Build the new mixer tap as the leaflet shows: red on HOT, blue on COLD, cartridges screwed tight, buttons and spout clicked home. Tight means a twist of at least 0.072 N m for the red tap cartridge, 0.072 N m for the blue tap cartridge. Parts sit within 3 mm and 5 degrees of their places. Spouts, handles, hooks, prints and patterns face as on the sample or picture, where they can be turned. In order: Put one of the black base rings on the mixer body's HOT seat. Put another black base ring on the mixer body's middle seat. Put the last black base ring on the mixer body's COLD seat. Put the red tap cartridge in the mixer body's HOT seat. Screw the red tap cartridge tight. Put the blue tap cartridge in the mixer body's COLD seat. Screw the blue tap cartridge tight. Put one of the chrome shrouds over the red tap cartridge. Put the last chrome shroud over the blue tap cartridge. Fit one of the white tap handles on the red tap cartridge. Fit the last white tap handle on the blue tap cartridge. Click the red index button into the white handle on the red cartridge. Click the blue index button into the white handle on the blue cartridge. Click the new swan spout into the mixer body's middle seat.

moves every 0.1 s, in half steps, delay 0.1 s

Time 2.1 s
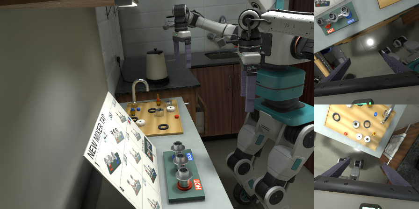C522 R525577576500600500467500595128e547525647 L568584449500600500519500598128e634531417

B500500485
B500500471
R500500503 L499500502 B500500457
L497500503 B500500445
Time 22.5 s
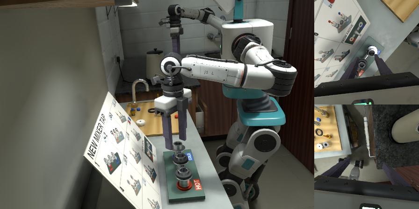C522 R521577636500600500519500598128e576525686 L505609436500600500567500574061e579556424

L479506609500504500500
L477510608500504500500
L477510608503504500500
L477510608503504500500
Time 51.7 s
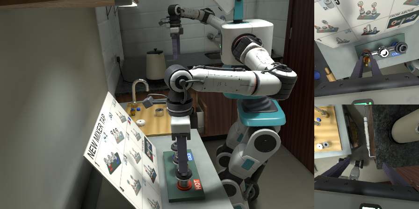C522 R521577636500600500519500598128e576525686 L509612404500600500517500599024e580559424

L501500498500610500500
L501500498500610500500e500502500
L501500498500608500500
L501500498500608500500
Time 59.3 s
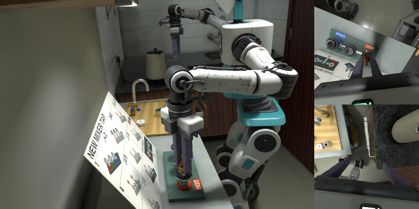C522 R521577636500600500519500598128e576525686 L509612404500600501555500417024e580558424

L500500500500424500500
L500500500500402500500
L500500500500394500500e500504500
L500500500500390500500
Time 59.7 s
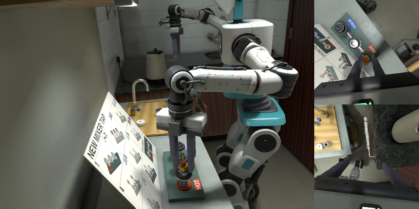C522 R521577636500600500519500598128e576525686 L509612404500600501588500453035e580557424

L500500500498390499500
L500500500498392499500e494504500
L497498500500392500500
L500500500500390500500
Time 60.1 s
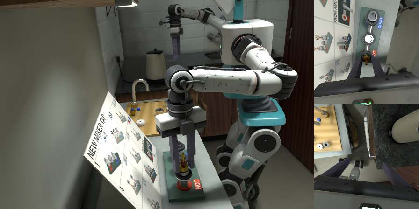C522 R521577636500600500519500598128e576525686 L509612404500600500594500534035e580558424

L502502501500390500500
L500500500500392500500e497506500
L500500500500392500500
L500500500500390500500
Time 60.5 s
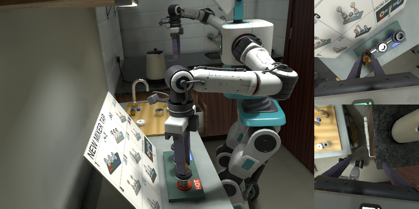C522 R521577636500600500519500598128e576525686 L509612404500600500529500596035e580559424

L500500500501390498500
L500500500501392498500e499504502
L500500500500392500500
L500500500500392500500
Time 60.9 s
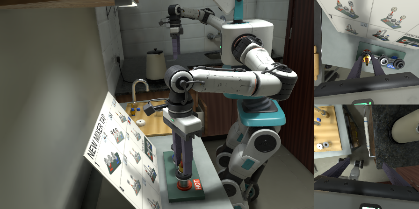C522 R521577636500600500519500598128e576525686 L509612404500600500458500591035e580559424

L500500500500390500500
L500500500500390500500e497504500
L500500500500392500500
L500500500500392500500
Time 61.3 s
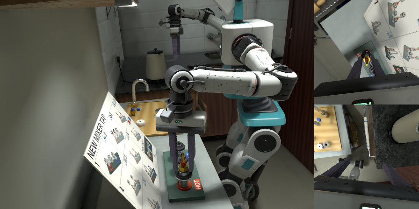C522 R521577636500600500519500598128e576525686 L509612404500600500402500520035e580559424

L502500501501392498500e497502500
L500500500500392500500
L498500499500398500500
L500500500500410500486e499508502
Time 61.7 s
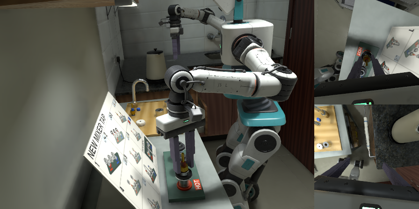C522 R521577636500600500519500598128e576525686 L509612404500600500419500442035e580560424

L500500500500428500500
L500500500500446500500
L500500500500470500500
hold
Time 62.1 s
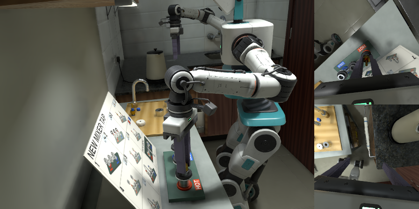C522 R521577636500600500519500598128e576525686 L509612404500600501454501411025e579560424

hold
L498500499500500500496
hold
hold
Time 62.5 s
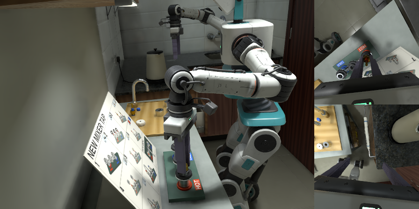C522 R521577636500600500519500598128e576525686 L509612404500600501458501409024e579560424

L498500499500516500500
L498500499499538502500
L498500499499568502500
L500500500500594500500
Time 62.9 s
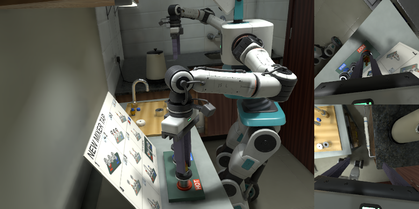C522 R521577636500600500519500598128e576525686 L509612404500600500440500420024e580560424

L500500500500606500500e500500500
L500500500500610500500
L500500500502610501500
L500500500502608501500e500500500
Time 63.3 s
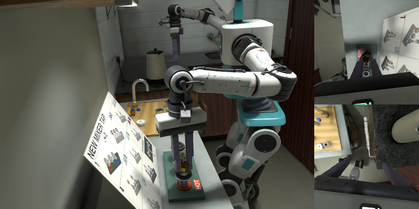C522 R521577636500600500519500598128e576525686 L509612403500600500401500488024e579559424

L502500501500608500500
L502500501500608500500
L502500501500610500500e504504501
L502500501500610500500
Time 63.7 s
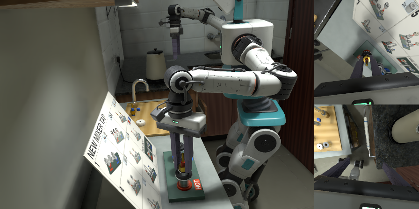C522 R521577636500600500519500598128e576525686 L509612404500600500417500556024e580559424

L503500500502608501500
L503500500502608501500
L503500500500608500500e500502500
L503500500500610500500
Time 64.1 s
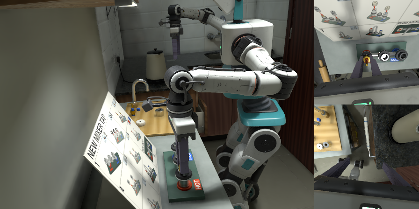C522 R521577636500600500519500598128e576525686 L509612404500600500486500599024e580558424

L504500498500610500500
L504500498500608500500
L503500497500608500500e497502500
L503500497500608500500
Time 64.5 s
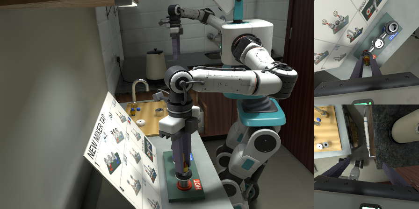C522 R521577636500600500519500598128e576525686 L509612404500600500571500570024e580558424

L503500497500608500500
L503500497500608500500
L501500496500608500500e497502500
L501500496500610500500
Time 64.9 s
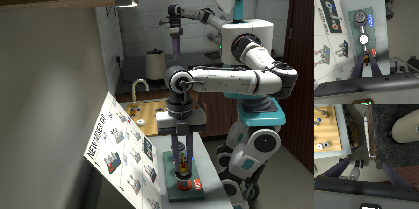C522 R521577636500600500519500598128e576525686 L509612404500600501600500495024e580558424

L501500496499610502500
L500500497499604502511
L500500497500582500500
L500498497502552501500
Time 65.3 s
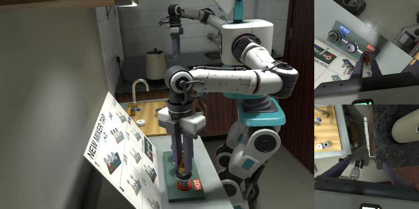C522 R521577636500600500519500598128e576525686 L509612404501600500566500425024e580557424

L500498497500506500500
L500498497500462500500e499508502
L500500500500424500500
L497500500500400500500
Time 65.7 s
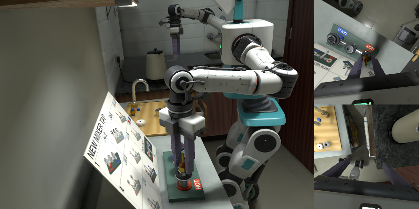C522 R521577636500600500519500598128e576525686 L509612404500600501571500430035e580558424

L500500500500394500500
L500500500500392500500e504506501
L500502500500390500500
L500500500498390499500
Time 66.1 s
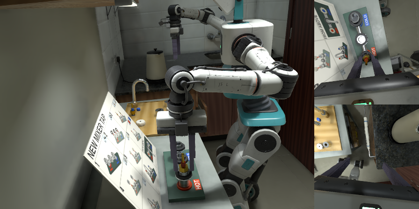C522 R521577636500600500519500598128e576525686 L509612404500600501600500503035e580558424

L500500500498392499500
L500500500500392500500e497504500
L500500500500392500500
L500500500500390500500
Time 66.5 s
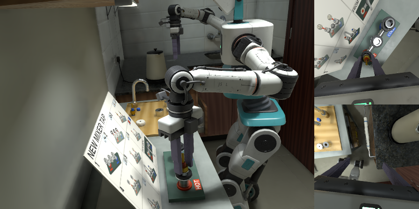C522 R521577636500600500519500598128e576525686 L509612404500600500573500569035e580558424

L500500500500390500500e497504500
L499500502500392500500
L500500500501392498500
L500500500501392498500
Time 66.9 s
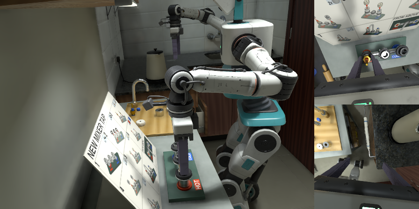C522 R521577636500600500519500598128e576525686 L509612404500600500488500599035e580559424

L500500500500390500500e499510502
L500500500500390500500
L500500500500392500500
L500500500500392500500
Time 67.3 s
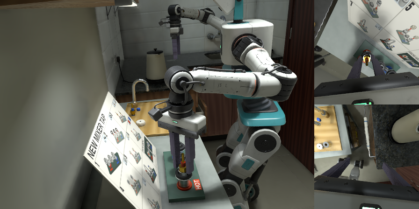C522 R521577636500600500519500598128e576525686 L509612404500600500418500558035e580560424

L500500500500390500500
L500500500500390500500e497504500
L500500500500392500500
L502500501500394500500
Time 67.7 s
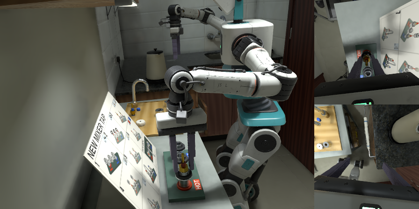C522 R521577636500600500519500598128e576525686 L509612404500600500401500489035e580559424

L502500501500400500500e497506500
L500500500500408500486
L498500499500426500500
L500500500500448500500
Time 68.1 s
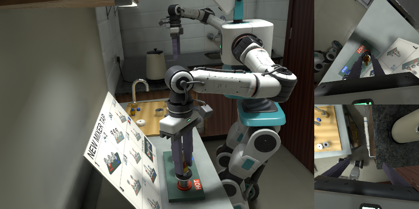C522 R521577636500600500519500598128e576525686 L509612404500600500436500423035e580560424

L500500500500472500500
L500500500
hold
L500500500500500500500
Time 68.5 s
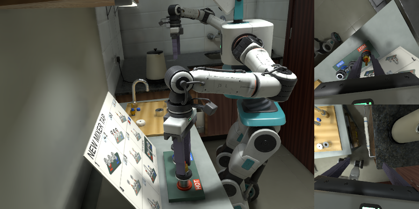C522 R521577636500600500519500598128e576525686 L509612404500600500457500410031e580560424

hold
hold
L500500500500516500496
L500500500500536500500
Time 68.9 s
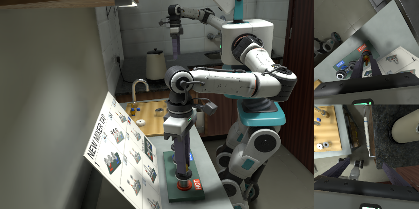C522 R521577636500600500519500598128e576525686 L509612404500600500456501410024e580560424

L500500500500566500500
L500500500500590500500e502506501
L500500500500576500500
L500500500500550500500
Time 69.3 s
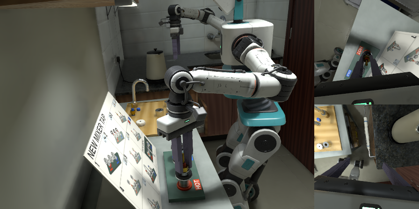C522 R521577636500600500519500598128e576525686 L509612404500600500417500445024e579560424

L500500500500538500500
L500500500500536500500
L500500500502536501500
L500500500502542501500
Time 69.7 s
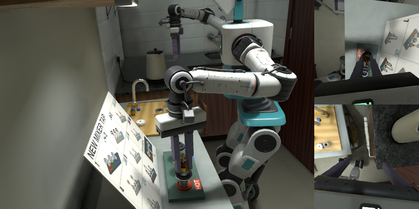C522 R521577636500600500519500598128e576525686 L509612404501600500405501469024e579560424

L500500500500566500500
L500500500500590500500
L500500500500474500500
hold
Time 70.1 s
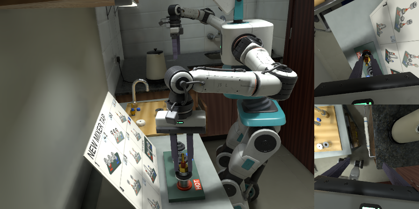C522 R521577636500600500519500598128e576525686 L509612404500600500401500513027e580559424

hold
L500500500500498500493
hold
L500500500500512500500
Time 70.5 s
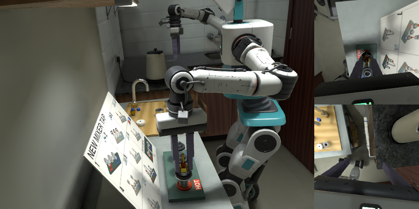C522 R521577636500600500519500598128e576525686 L509612404500600500401500485027e580559424

L500500500500536500500e502506501
L500500500500550500500
L500500500500546500500
L500500500500534500500
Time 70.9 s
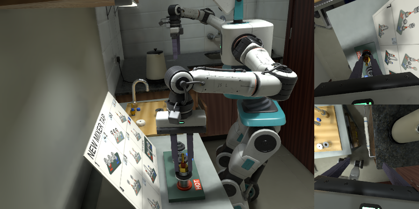C522 R521577636500600500519500598128e576525686 L509612404500600500401500512027e580559424

hold
hold
hold
L502500501500506500510
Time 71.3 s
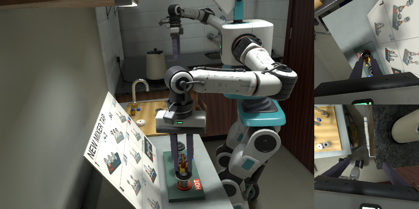C522 R521577636500600500519500598128e576525686 L509612403500600500402500521027e580559424

hold
hold
hold
L500500500500502500500
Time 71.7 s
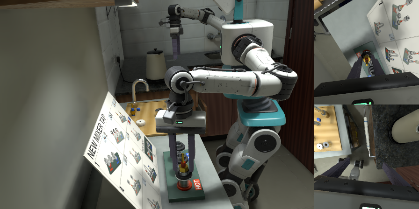C522 R521577636500600500519500598128e576525686 L509612404500600500403500522037e580559424

hold
L500492500
L500476503
L494464519500500500505
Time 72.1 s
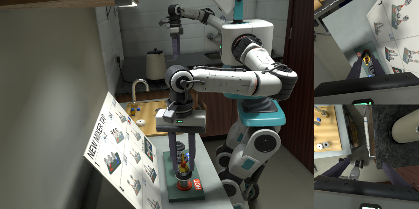C522 R521577636500600500519500598128e576525686 L509612404500600500403500523037e580559424

L487460545
L482466572500498500500
L479478591
L477490599e480492501
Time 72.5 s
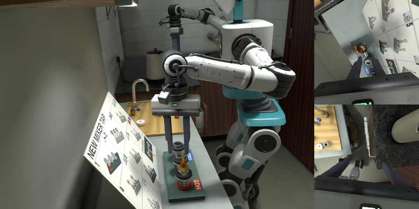C522 R521577636500600500519500598128e576525686 L506603416500600500402500522042e578557424

L474498602501498498500e476494503
L474500602
L474502602
L474504602502498501500
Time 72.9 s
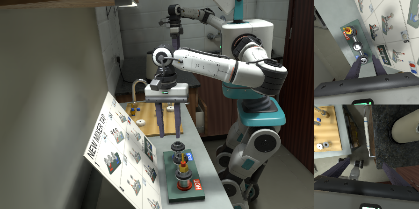C522 R521577636500600500519500598128e576525686 L501602438500600499402501521042e573555425

L472504601
L471504602503498500500
L470504601
L468504600502498501500
